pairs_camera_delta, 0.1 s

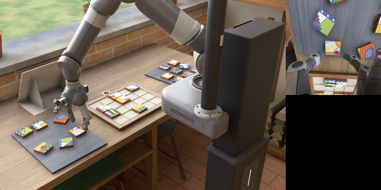R -275 113 1516, 2 87 50, -72 -33 62, 61, tips 0 -43 176, 30 125 157, 0 41 178, -30 124 157. Base. Camera 906, -2 -87 -49

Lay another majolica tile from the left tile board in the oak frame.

position x=-7 y=+6 z=-6 rotation rx=-0.2 ry=-0.2 rz=+0.2 grip=+1 thumb thumb_x=+0 thumb_y=+0 thumb_z=+0 index index_x=+0 index_y=+0 index_z=+0 middle middle_x=+0 middle_y=+0 middle_z=+0 | base forward=+0 left=+0 turn_left=+0.0
